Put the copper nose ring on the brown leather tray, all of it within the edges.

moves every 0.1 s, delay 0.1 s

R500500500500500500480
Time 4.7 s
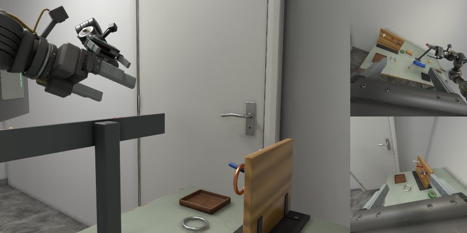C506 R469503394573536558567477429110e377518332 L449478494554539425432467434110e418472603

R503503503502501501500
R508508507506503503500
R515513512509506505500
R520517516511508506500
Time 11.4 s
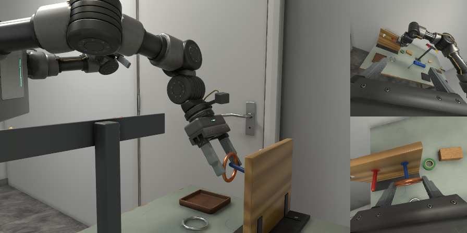C506 R528548413544583465438500421070e459470396 L449478494554539425432467434110e418472603

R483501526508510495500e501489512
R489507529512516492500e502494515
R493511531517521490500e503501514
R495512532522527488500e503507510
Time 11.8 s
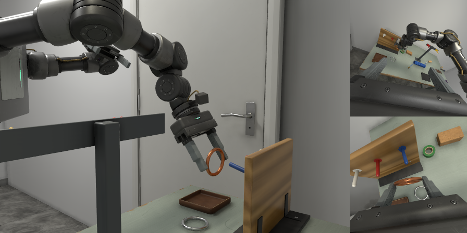C506 R522548424546583468427516434070e459465400 L449478494554539425432467434110e418472603

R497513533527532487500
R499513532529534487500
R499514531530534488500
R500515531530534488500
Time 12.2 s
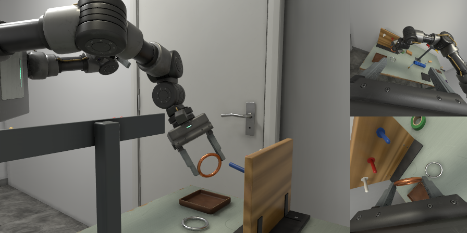C506 R521554437549584478413546483070e460470403 L449478494554539425432467434110e418472603

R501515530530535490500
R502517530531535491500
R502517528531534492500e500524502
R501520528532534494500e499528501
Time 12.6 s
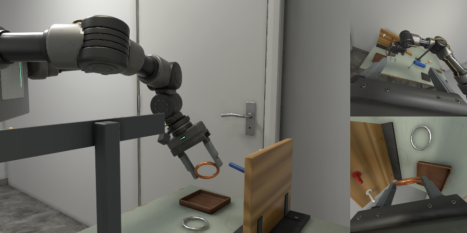C506 R521561449553584489428552546070e461480404 L449478495554539425432467434110e418472603

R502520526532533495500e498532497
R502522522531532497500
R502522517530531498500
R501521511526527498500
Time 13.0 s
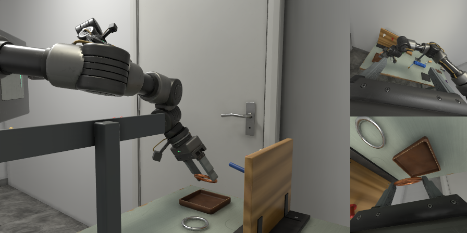C506 R522569460556583501464524590070e461493405 L449478494554539425432467434110e418472603

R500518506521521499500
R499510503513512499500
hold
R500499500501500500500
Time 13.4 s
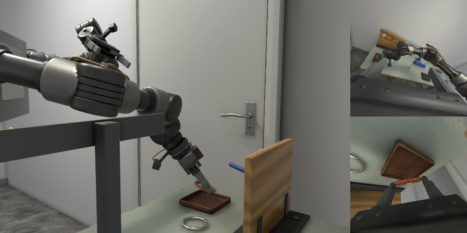C506 R522575462558581507489500599070e458503402 L449478494554539425432467434110e418472603

R500500500
hold
R499505500
R498514500
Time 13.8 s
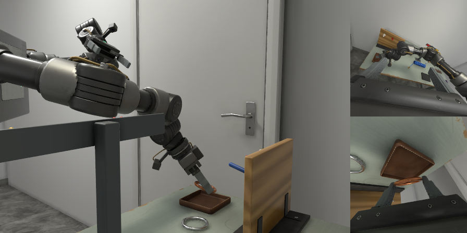C506 R523576462558581507488500599070e458503401 L449478494554539425432467434110e418472603

R497521500
R498520501
R499516501e499505504
R500511500e500502504
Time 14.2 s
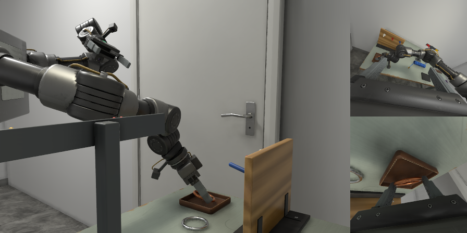C506 R522583462558581507489500599070e457507402 L449478494554539425432467434110e418472603

R500506500e500501502
Re499503501
hold
hold
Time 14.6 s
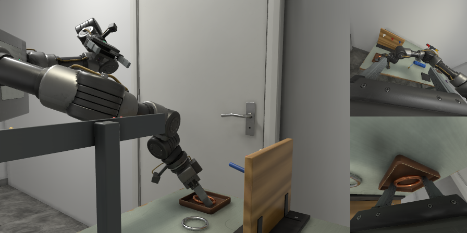C506 R522586462558581507488500599070e457508403 L449478494554539425432467434110e418472603

hold
R499501500500500500510
R499501500500500501508
hold
hold
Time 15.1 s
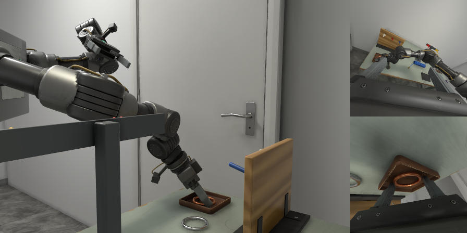C506 R522586462558581507488500599079e457508403 L449478494554539425432467434110e418472603

R501501500500500500500
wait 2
R499489500
R497476499
R493461499
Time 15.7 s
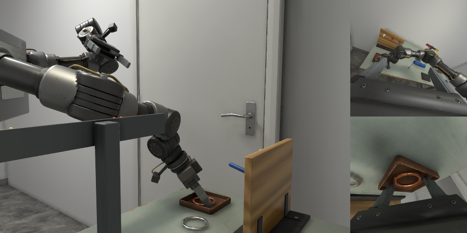C506 R521585462558582507488500599078e457507402 L449478494554539425432467434110e418472603

R487454498e505474492
R481453498
R480459498
R486475498
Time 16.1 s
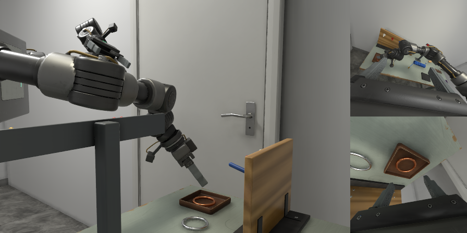C506 R517567462558581507488500599078e458498398 L449478494554539425432467434110e418472603

hold
hold
hold
hold
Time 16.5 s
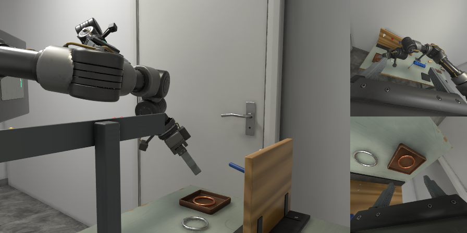C506 R513561461558581507488500599078e459495397 L449478494554539425432467434110e418472603

hold
hold
hold
hold
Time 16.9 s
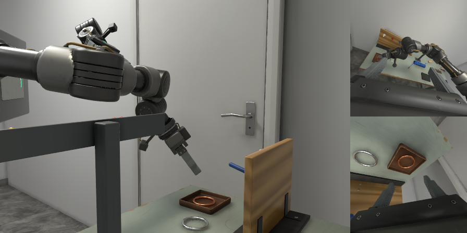C506 R513561461558581507488500599078e459495397 L449478494554539425432467434110e418472603

hold
hold
hold
hold
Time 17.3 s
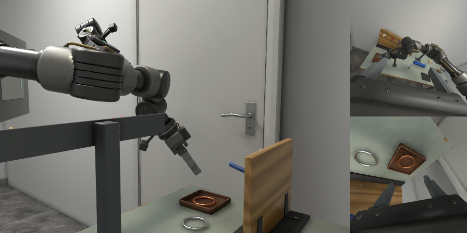C506 R513561461558581507488500599078e459495398 L449478494554539425432467434110e418472603

hold
hold
hold
hold
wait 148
done
